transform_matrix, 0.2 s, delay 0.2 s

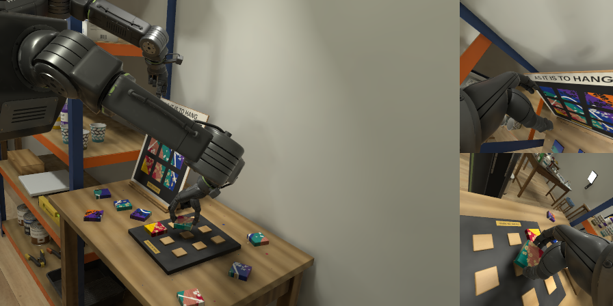R 417 -257 71, 0 0 -100, -33 94 0, 45, tips 13 11 105, 20 69 106, 5 69 105, -9 36 47, -18 35 43. L 594 -2 373, 0 0 -100, -86 -50 0, 65, tips 12 0 105, 20 -78 105, 5 -78 105, -8 -34 55, -18 -33 50. Base. Camera -392 -788 607, 85 43 -31, 48 -87 11
right matrix: -0.943 -0.333 0.005 0.417 -0.333 0.943 -0.003 -0.257 -0.004 -0.005 -1.000 0.071; gripper: 0.045; thumb: 0.013 0.011 0.105; index: 0.020 0.069 0.106; middle: 0.005 0.069 0.105; ring: -0.009 0.036 0.047; little: -0.018 0.035 0.043
left matrix: 0.502 -0.865 0.002 0.594 -0.865 -0.502 0.000 -0.002 0.001 -0.001 -1.000 0.373; gripper: 0.065; thumb: 0.012 0.000 0.105; index: 0.020 -0.078 0.105; middle: 0.005 -0.078 0.105; ring: -0.008 -0.034 0.055; little: -0.018 -0.033 0.050
base: 0.000 0.000 0.000

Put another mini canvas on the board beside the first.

right matrix: -0.540 -0.842 0.005 0.376 -0.842 0.540 0.002 -0.242 -0.004 -0.003 -1.000 0.068; gripper: 0.030; thumb: 0.015 0.026 0.103; index: 0.019 0.061 0.104; middle: 0.005 0.063 0.104
left matrix: 0.502 -0.865 0.002 0.594 -0.865 -0.502 -0.001 -0.002 0.002 -0.001 -1.000 0.373; ring: -0.008 -0.034 0.054
